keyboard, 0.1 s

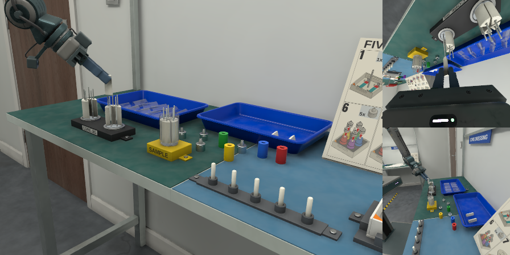R -213 147 829, 69 69 20, -26 -2 97, 11. Base. Camera 304, 1 31 95, 100 -2 0

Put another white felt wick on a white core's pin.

> f2 x1
